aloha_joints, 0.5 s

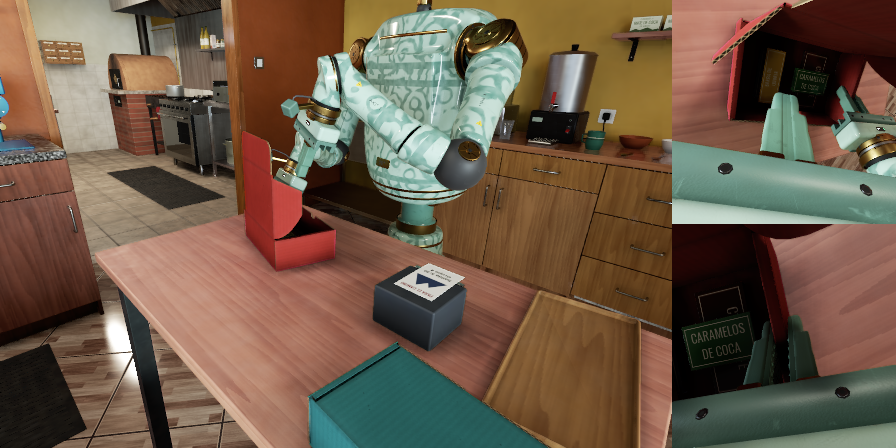R joints 15 14 -41 110 30 -106 -102, 435 -104 53, 50 -2 -87, -3 -100 0, 9. L joints 47 27 -42 118 98 -127 106, 444 97 219, 23 -29 -93, -4 -96 28, 0. Torso joints 387. Base. Camera 788 832 414, -47 -80 -37, -86 50 2
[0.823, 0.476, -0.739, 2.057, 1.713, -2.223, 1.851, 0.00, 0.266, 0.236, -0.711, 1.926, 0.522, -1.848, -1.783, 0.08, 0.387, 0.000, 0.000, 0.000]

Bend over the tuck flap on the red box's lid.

[1.193, 0.353, -0.906, 1.911, 1.883, -2.405, 2.098, 0.00, 0.266, 0.234, -0.709, 1.914, 0.517, -1.845, -1.775, 0.06, 0.387, 0.000, 0.000, 0.000]
